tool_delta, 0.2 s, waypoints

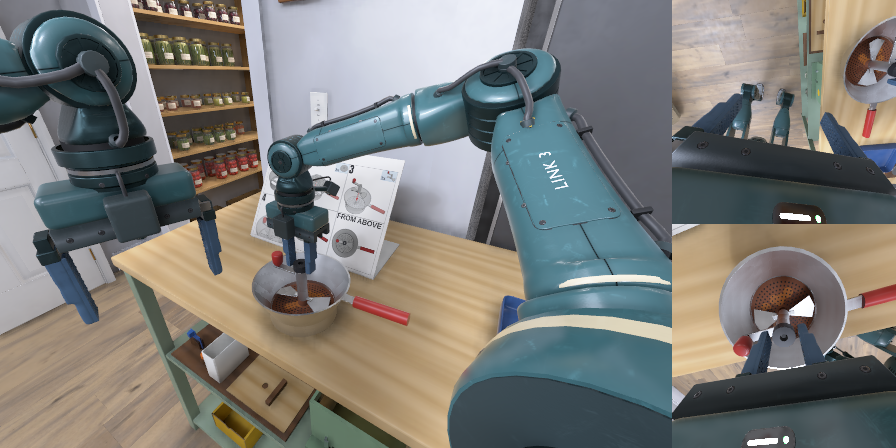R -69 327 457, 1 100 -1, 83 -1 -55, 38. L -194 202 244, 0 100 0, 78 0 63, 110. Base. Camera 453, 0 47 88, 100 0 0

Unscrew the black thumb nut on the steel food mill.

R500500501500500532500 L500500500 B500500500
